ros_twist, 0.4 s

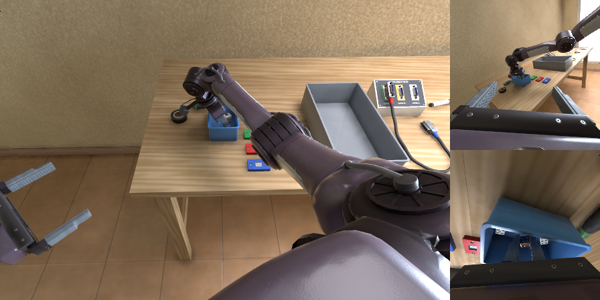R 631 -459 41, -9 -41 -91, 98 -21 0, 19. L 488 32 248, 16 -99 -7, -95 -13 -29, 110. Camera 118 -49 642, 51 -41 -76, -63 -78 0

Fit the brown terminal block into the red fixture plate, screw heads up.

right_twist: {linear: {x: -0.008, y: -0.001, z: 0.097}, angular: {x: -0.03, y: 0.12, z: 0.56}}
right_gripper: {position: 0.000}
left_twist: {linear: {x: 0.000, y: 0.000, z: 0.000}, angular: {x: 0.00, y: 0.00, z: 0.00}}
left_gripper: {position: 0.110}
